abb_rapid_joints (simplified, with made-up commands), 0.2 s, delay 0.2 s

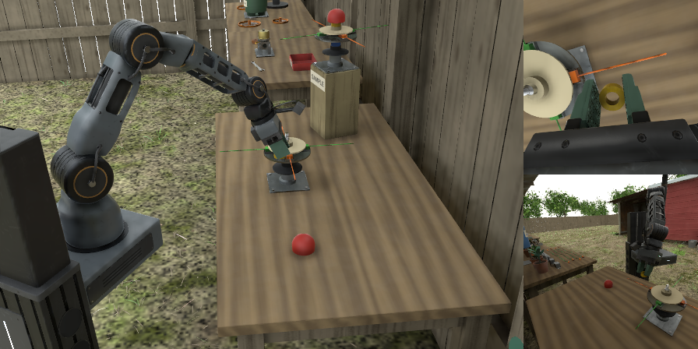R joints 28 27 101 -27 34 -124, 505 -288 171, 19 -39 -90, -90 -44 0, 30. Torso joints 514. Base. Camera -745 -894 848, 77 42 -48, 45 -89 -4
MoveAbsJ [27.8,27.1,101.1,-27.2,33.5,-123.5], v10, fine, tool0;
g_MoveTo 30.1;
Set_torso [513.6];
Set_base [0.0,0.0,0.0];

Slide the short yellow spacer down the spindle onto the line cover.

MoveAbsJ [22.4,31.5,89.2,-17.5,36.2,-143.2], v300, fine, tool0;
g_MoveTo 0.0;
